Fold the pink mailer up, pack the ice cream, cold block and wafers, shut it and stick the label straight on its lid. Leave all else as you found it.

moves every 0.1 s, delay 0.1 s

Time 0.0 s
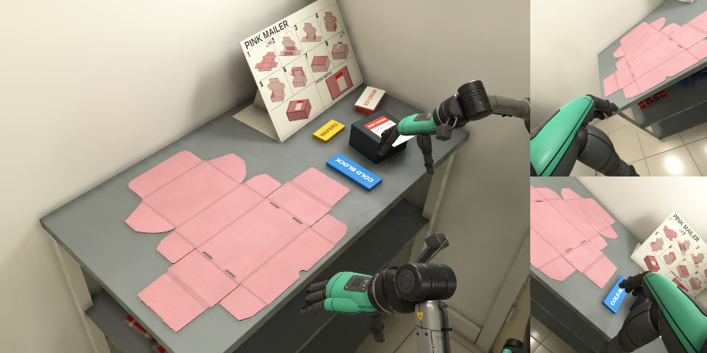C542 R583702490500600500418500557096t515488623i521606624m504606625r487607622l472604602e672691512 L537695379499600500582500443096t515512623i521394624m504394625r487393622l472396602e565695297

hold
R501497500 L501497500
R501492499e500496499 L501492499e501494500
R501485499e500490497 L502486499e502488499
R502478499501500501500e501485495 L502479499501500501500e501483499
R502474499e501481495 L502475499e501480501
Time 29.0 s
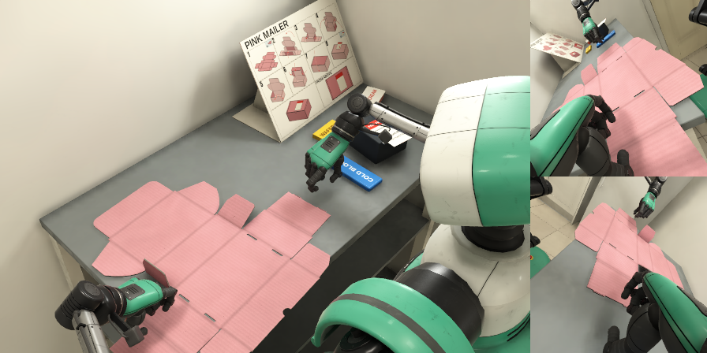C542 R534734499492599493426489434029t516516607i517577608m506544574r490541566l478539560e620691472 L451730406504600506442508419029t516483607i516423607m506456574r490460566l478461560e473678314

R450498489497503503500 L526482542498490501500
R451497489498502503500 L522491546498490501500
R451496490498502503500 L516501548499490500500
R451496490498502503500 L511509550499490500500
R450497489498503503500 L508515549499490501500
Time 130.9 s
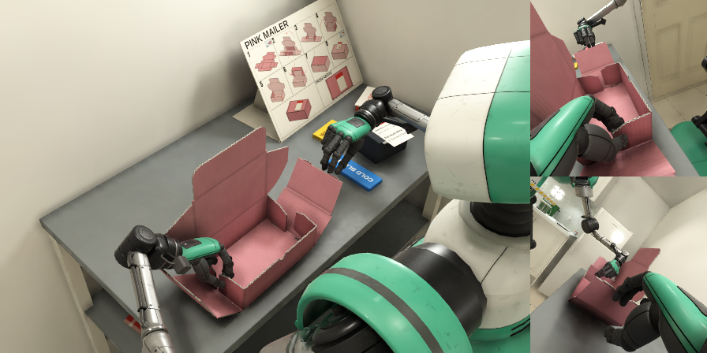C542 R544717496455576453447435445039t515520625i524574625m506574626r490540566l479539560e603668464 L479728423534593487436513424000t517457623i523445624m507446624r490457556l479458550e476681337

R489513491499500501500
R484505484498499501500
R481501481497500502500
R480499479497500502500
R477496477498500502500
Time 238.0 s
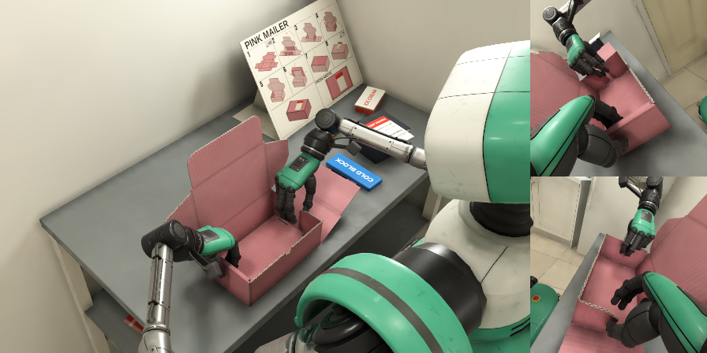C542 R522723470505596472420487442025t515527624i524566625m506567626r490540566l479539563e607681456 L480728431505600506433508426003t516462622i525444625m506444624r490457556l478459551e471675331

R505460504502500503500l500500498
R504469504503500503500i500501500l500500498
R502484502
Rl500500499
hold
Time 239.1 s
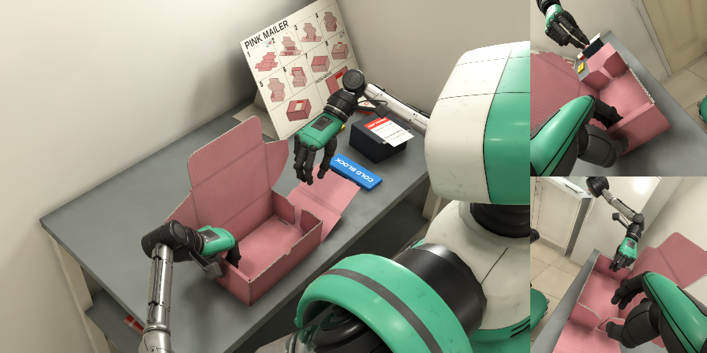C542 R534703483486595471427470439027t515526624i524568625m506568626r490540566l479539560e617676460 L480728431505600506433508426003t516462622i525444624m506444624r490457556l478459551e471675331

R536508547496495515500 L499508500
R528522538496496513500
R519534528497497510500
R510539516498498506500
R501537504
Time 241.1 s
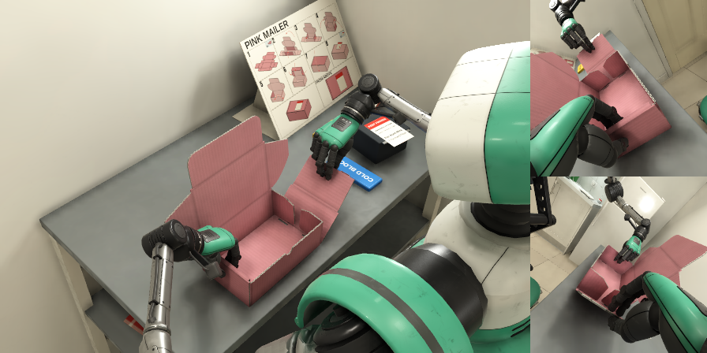C542 R538712490481596479435472430000t515538624i524553624m506553625r490540565l478539559e616676460 L480728431505600506433507426003t516462622i525445624m506444624r490457556l478458551e471675331

R471481472516500484500t507541475m498478486r500500497l501501497
R472490473519500482500i496480490m497478486r500500497
R475498475519501482500t507539476i496480489l501500497
R479506480517501485500r500500497l500500498
R483512483514500487500
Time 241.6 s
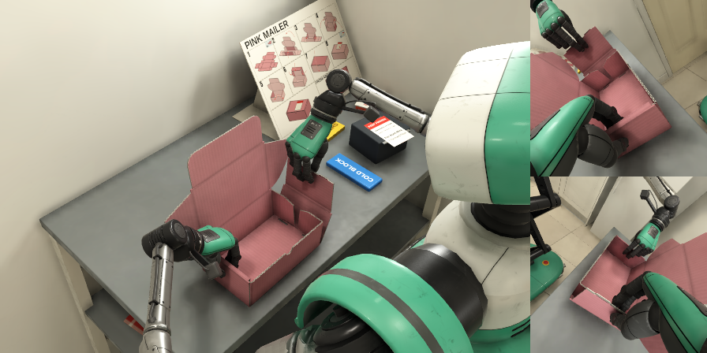C542 R526706478508599509432513427000t515541623i523552625m507553625r490540561l479539555e609673462 L480728431505600506433507426003t516462622i525445624m506444624r490457556l478458551e471675332

R486516487510500490500t506538476m497478485r500501497l500500498
R489518490507500493500
R497511498501500498500t506536478r500501498l500501498
R509497511494500505500m497476484
R518489521488500510500
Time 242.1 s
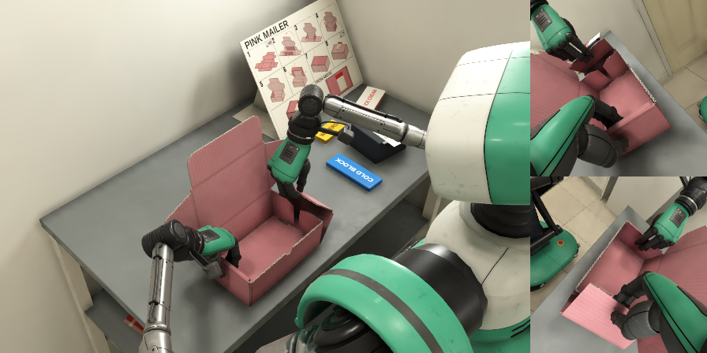C542 R522711473520595522435530430000t515543622i523554625m507554626r490541557l479540552e605673461 L480728431505600506433508426003t516462622i525445624m506444624r490457556l478458551e471675332

R523491526485500513500t506535479i495478488m497475483r499501499l500501499
R518496521488500511500t503519491i498489495m499487492r500501499
R509499512494500506500t500501500i500501500m501500500r500500501l500499500
Rt500500499m499501500r500499501l500499501
Rt499500499i500502500m498502500
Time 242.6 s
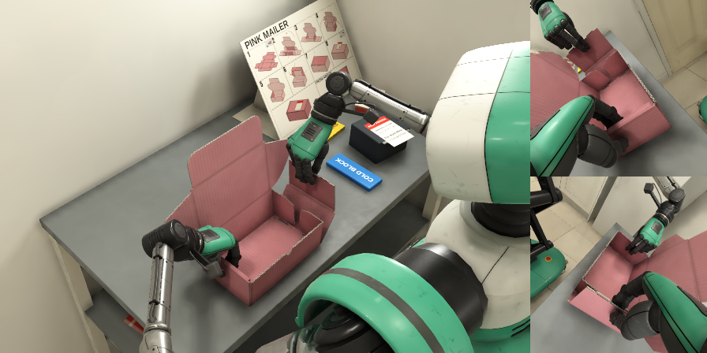C542 R529707481504600505432507427000t516540623i524554625m509554626r490542557l478541552e613673462 L480728431505600506433507426003t516462622i525445624m506444624r490457556l478458551e471675331

Rt499500499i500502500m499502500
Rt499499499i500503500m500503500
Rt499494500i500506500m500508499r500500502l501500502
Rt500492501m499506499r500500504l501500503
Rt500494502m499504500r500499503l501499503
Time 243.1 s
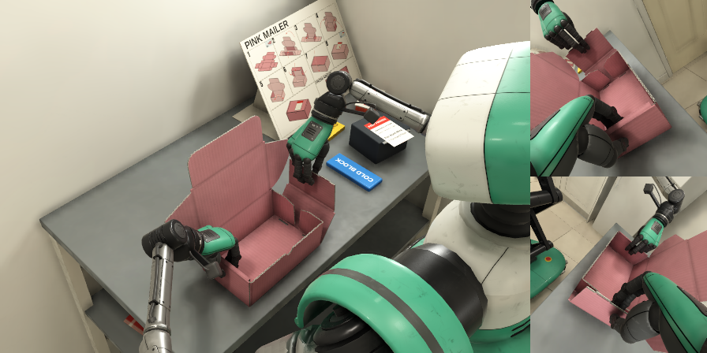C542 R529707481505600505432507427009t514536622i524559625m507560625r490541559l478540553e612673462 L480728431505600506433507426003t516462622i525445624m506444624r490457556l478458551e471675331

Rm499500501r500500502l501498503
R502492503499500501500t500495501i500504501m500504501r500500502l501498503 Li494522488
R505477506497500502500m500503500r500500502l500500502
R505473507497500502500r500500502l500500502
R502484505r500500502
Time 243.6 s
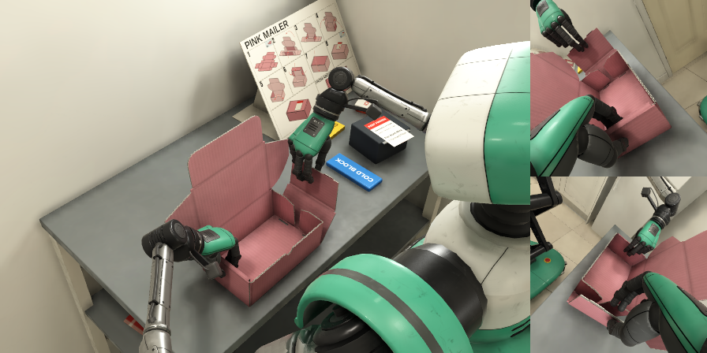C542 R530702482503600503432504427022t515528624i524565626m506565626r490541563l479538557e613671463 L480728431505600506433508426003t516462622i523445624m506444624r490457556l478458551e471675331

R500496502t501500500r500500502
Rr500500502l500501501
hold
Rr500500501
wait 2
R498501502
hold
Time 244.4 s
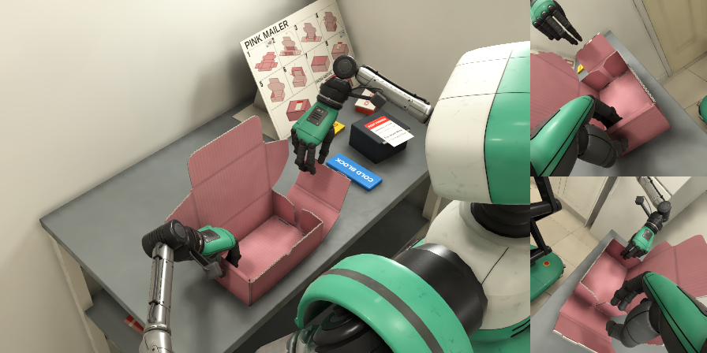C542 R531699483503600503432504427023t515527624i524565626m506565625r490541566l479539559e613671463 L480728431505600506433507426003t516462622i523445624m506444624r490457556l478458551e471675331

hold
hold
R512503513495500505500t500495500i500506500m500505500
R525505524489500510500t500490500i500511500m500511500
R533507531486500513500t500485500i500516500m500516500
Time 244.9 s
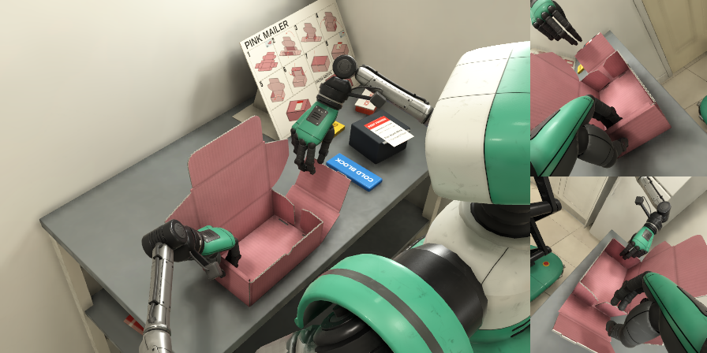C542 R533700486499600498432498427027t515525624i524568626m506568625r490541566l479539559e616671463 L480728431505600506433508426003t516462622i523445624m506444624r490457556l478458551e471675332

R533508530486500513500t500486500i500514500m500514500
R531511529486500513500
R528516527486500512500
R519525520487499512500
R510535512488499512500
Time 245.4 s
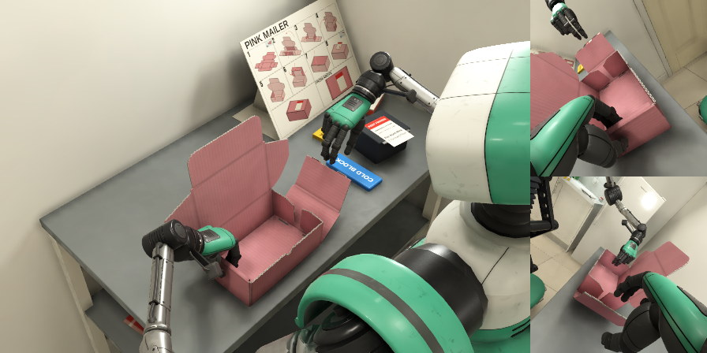C542 R548705499476593474436464432059t515510624i524584626m506584625r490541566l479539559e617671463 L480728431505600506433507426003t516462622i523445624m506444624r490457556l478458551e471675331

R502541503491500509500
R497539498494500505500
R490523493496500503500
R483504489495500504500
R476492485492500507500
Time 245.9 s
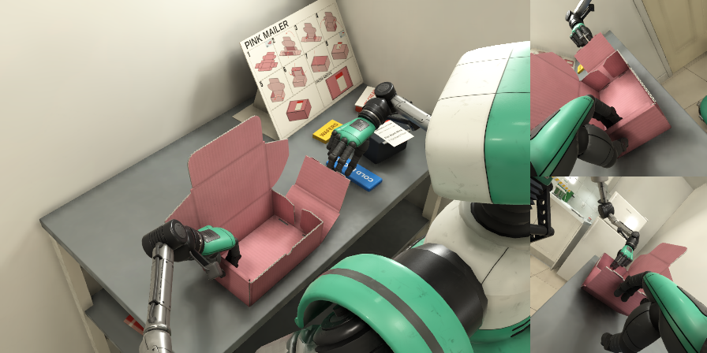C542 R547720498464585461442447438059t515510624i524584626m506584625r490541566l479539559e608673462 L480728431505600506433507426003t516462622i523445624m506444624r490457556l478458551e471675331

R471488481490500509500 Lt504464479i496521489
R467486475493500506500
R467486470e509519486
R467490466e510519485
R467496466e504516486
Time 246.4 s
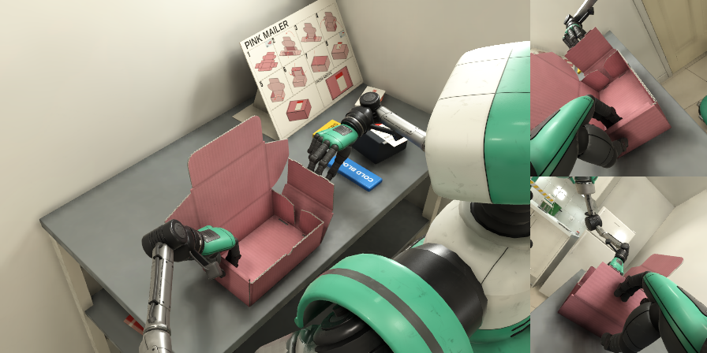C542 R532713485457577453448436443059t515510624i524584626m506584625r490541566l479539559e608680456 L480728431505600506433507426003t516462622i523445624m506444624r490457556l478458551e471675332

R469505469499500501500i500500499 L499508500
R474511475
R481516482
R487519488
R493518494
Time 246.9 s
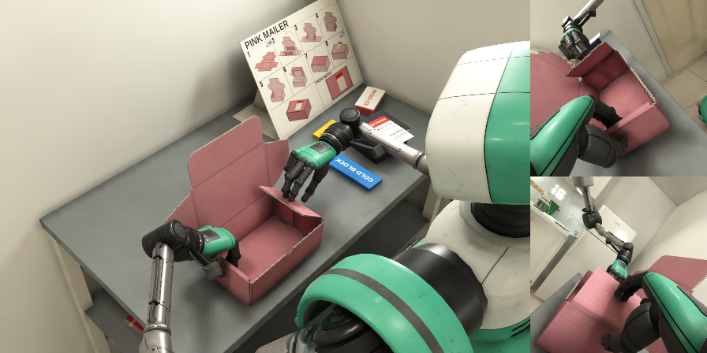C542 R520717472456576453448435444059t515509624i524584625m506583625r490541566l479539559e606685451 L480728431505600506433507426003t516462622i523445624m506444624r490457556l478458551e471675332

R496516498t500503500i500497500m500498500
R498511500501500499500t500505500
R499507501502500498500t500512499i500494500m500493499r500500498l500500498
R500505502503500497500t500507500i500497501m500496500
R500505502503500497500t500506499i500496500m500494499r500500498
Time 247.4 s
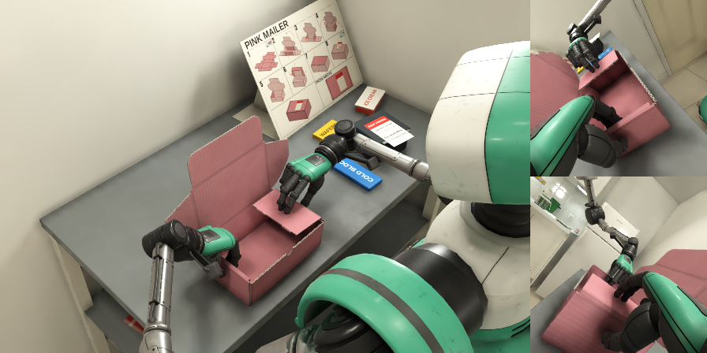C542 R519722470457578454447437443052t515514624i524581625m506582625r490541565l478539558e605686450 L480728431505600506433507426003t516462622i523445624m506444624r490457556l478458551e471675332

R500504502503500497500t500505500i500495500m500495500
R500504502503500496500i500494499m500494499
R500504502t500504500i499494500
R500503502501500499500t500504500i499495500m500495500
Rt500504500i499495500m500495500
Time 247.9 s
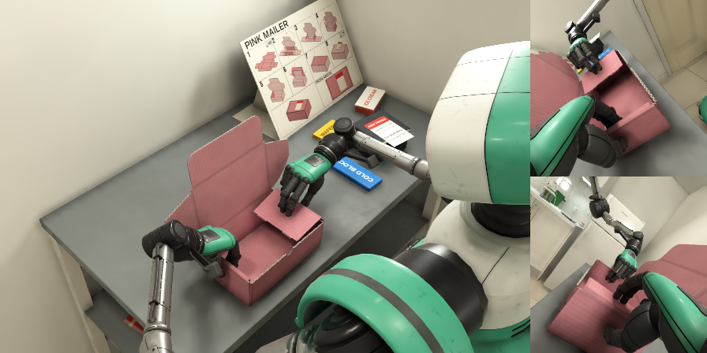C542 R520724471461582457445442440043t515519624i524577625m506577625r490540564l478539557e605685451 L480728431505600506433507426003t516462622i523445624m506444624r490457556l478458551e471675332

Rt500504500
Rt500505499i500495499m500495499r500500499
R499501501t500505499i500495499
Rt500505499
Rt500505500l501501499
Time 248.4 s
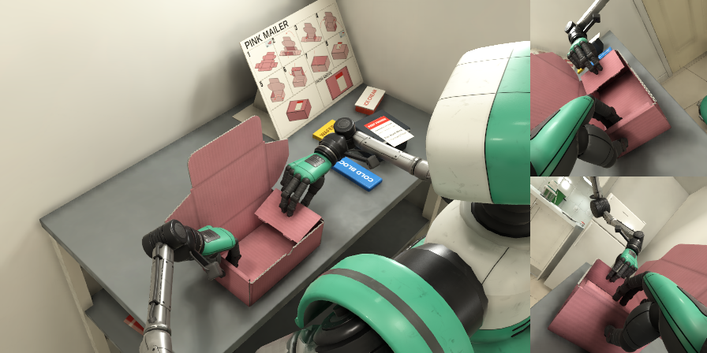C542 R520724471461582458445442440038t515520624i523574625m506574625r490540563l478539557e605685451 L480728431505600506433507426003t516462622i523445624m506444624r490457556l478458551e471675332

hold
Rt500506500i500496500r500501499
R499503501501500499500i500497500r500501498l500500498
R498508500r500501497
R498512499501500499500t500503499m500498500l500500498
